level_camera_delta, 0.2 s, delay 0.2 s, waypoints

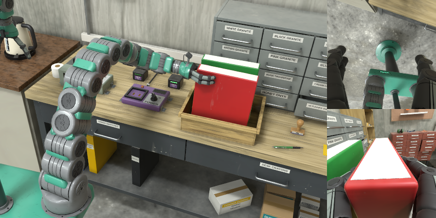R 232 787 1350, 95 6 -31, -31 0 -95, 50, tips 0 -33 145, 12 34 146, -12 34 146. L -656 769 1466, -1 100 0, 99 1 -13, 126, tips 0 75 145, 12 -74 147, -12 -74 147. Camera 1648, 1 58 81, 100 -2 0

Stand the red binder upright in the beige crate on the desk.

R496505501500500500486t500527491i500476494m500477495 L500500500500501499500
